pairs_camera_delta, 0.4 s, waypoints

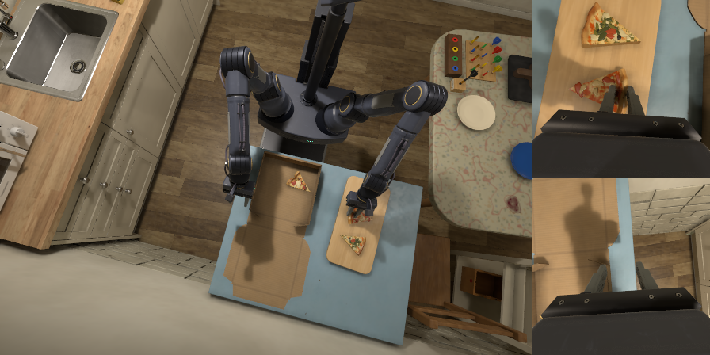R -111 96 987, -11 63 77, -97 -23 5, 53. L 376 159 1086, -12 64 76, -97 -25 6, 21. Base. Camera 1969, 0 -20 -98

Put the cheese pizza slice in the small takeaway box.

R: position x=+0 y=+0 z=+0 rotation rx=+0.0 ry=+0.0 rz=+0.1 | L: position x=-1 y=+0 z=+1 rotation rx=+0.3 ry=-0.3 rz=+0.1 grip=-5
